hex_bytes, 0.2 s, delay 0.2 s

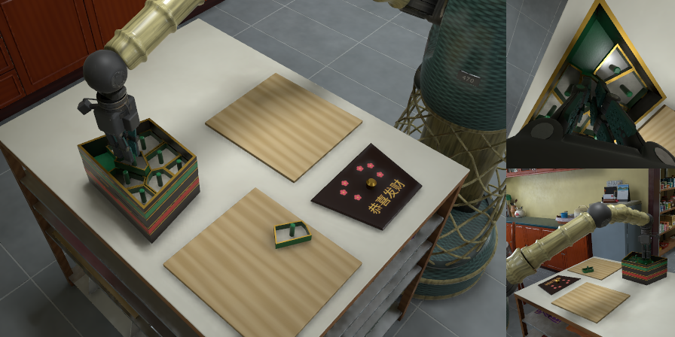R -299 898 870, 0 100 1, 46 -1 89, 11. Base. Camera 1049, 0 74 67, 100 0 0

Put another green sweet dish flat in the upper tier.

7FE800842800800800FFF800800800
